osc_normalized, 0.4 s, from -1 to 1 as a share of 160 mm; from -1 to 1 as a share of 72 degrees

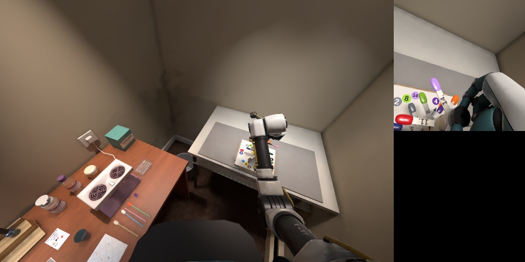R 533 -390 968, 1 1 -100, 64 -77 0, 11, tips 18 29 106, 18 65 108, 7 45 63, -10 42 57, -22 42 51. Base. Camera 76 -5 1516, 70 -1 -72, -2 -100 0

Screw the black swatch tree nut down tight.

[-0.001, 0.010, -0.002, -0.003, -0.002, -0.557, 1.00, 0.000, 0.000, 0.000, 0.000, 0.000, 0.000, 0.000, 0.000, 0.000, 0.000, 0.000, 0.000, 0.000, 0.000, 0.000, 0.000, 0.000, 0.000]
